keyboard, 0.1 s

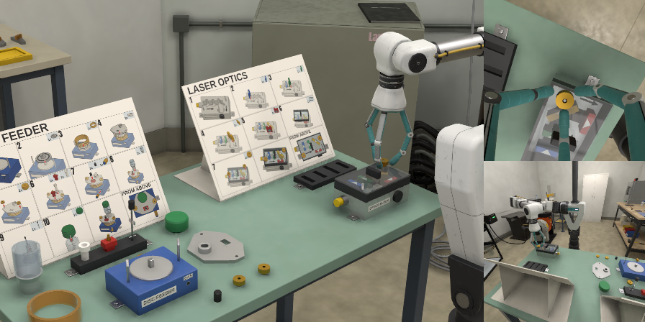R 369 860 1846, 0 100 0, 55 0 -84, 34, tips 0 -24 199, 20 12 200, -20 11 199. Base. Camera 946, 1 42 91, 100 -1 0

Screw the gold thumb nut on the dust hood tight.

> q11
